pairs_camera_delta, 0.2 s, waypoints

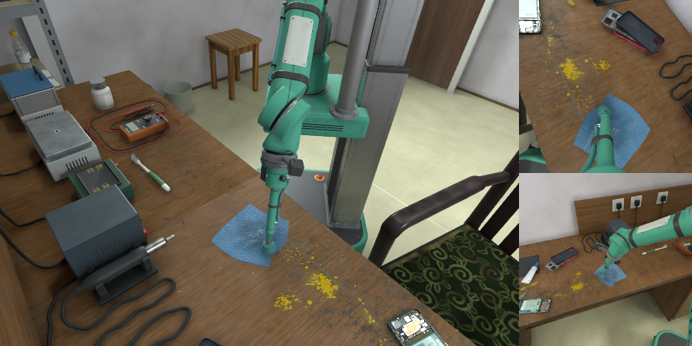R 16 179 732, -10 95 30, -90 4 -43, 40. Camera 609, 2 -75 -66

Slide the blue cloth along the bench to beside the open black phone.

position x=-21 y=-16 z=+21 rotation rx=+0.0 ry=+1.8 rz=+1.6
